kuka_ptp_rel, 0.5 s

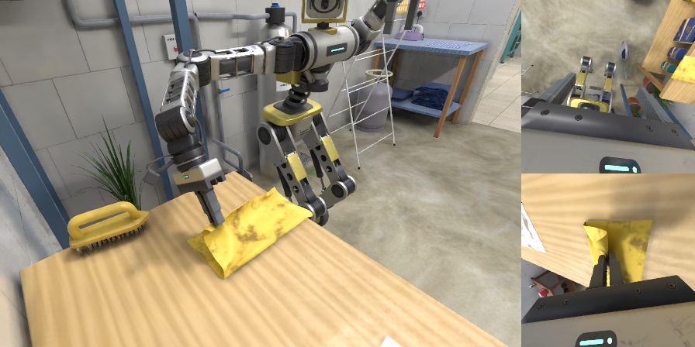R joints 84 101 -94 67 -66 59 39, 335 -692 66, 48 2 -88, -86 -17 -47, 7. L joints 143 2 -101 74 -37 98 -109, 338 -50 372, 0 0 -100, 0 -100 0, 110. Torso joints 314. Camera 731 -903 459, -64 54 -54, 66 75 -3

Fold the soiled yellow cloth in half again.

R: PTP_REL {A1 -4.22, A2 1.68, A3 -4.56, A4 2.41, A5 -1.23, A6 -8.19, A7 8.81}
R: GRIP(0.0)
L: PTP_REL {A1 0.02, A2 0.08, A3 0.01, A4 0.10, A5 0.00, A6 -0.03, A7 0.02}
